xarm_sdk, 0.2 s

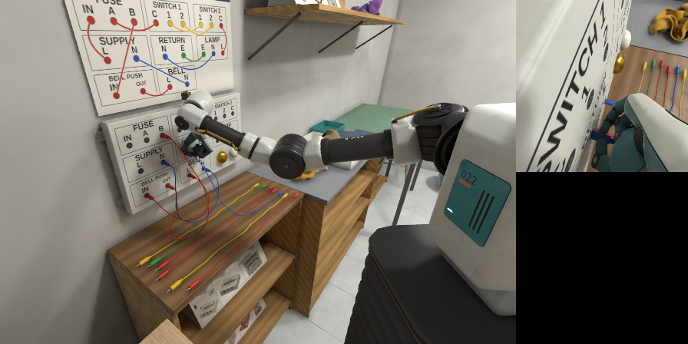R 637 -538 1029, 65 2 -76, -58 -64 -50, 1, tips 16 35 106, 19 58 109, 7 45 63, -10 43 56, -22 42 51. Base. Camera 423 307 1404, -4 -88 -47, -100 4 0
arm.set_servo_cartesian([637.2, -537.8, 1029.3, -146.6, -24.0, -57.1])
arm.set_gripper_position(11)
arm.move_thumb(16.5, 34.9, 105.9)
arm.move_index(18.5, 57.6, 108.9)
arm.move_middle(6.7, 44.6, 62.5)
arm.move_ring(-9.9, 43.0, 56.3)
arm.move_little(-22.4, 42.2, 50.7)
base.move(0.0, 0.0, 0.0)

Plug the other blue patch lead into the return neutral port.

arm.set_servo_cartesian([629.6, -529.8, 1028.3, -146.6, -23.9, -57.0])
arm.set_gripper_position(57)
arm.move_thumb(15.8, 31.8, 106.9)
arm.move_index(18.6, 60.4, 108.7)
arm.move_middle(6.7, 44.6, 62.4)
arm.move_ring(-10.0, 43.1, 56.2)
arm.move_little(-22.1, 42.3, 50.6)
